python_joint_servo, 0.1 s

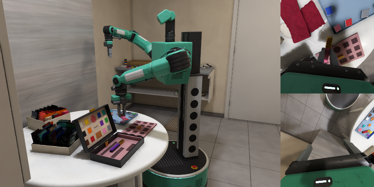R joints 139 63 -117 115 -64 97 -132, 468 -339 1107, 0 0 -100, 0 100 0, 110. L joints 102 66 -119 118 -95 71 -28, 485 348 814, 0 0 -100, -98 -20 0, 17. Torso joints 558. Base. Camera 665 1563 1258, -23 -94 -25, -97 24 -1
right.servo_j([2.428, 1.102, -2.049, 2.000, -1.116, 1.698, -2.305])
right.gripper.move(0.110)
left.servo_j([1.774, 1.156, -2.084, 2.055, -1.655, 1.236, -0.481])
left.gripper.move(0.017)
torso.move(0.558)
base.move(0.000, 0.000, 0.000)

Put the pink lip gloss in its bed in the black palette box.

left.servo_j([1.788, 1.258, -2.078, 2.017, -1.652, 1.271, -0.793])
left.gripper.move(0.012)
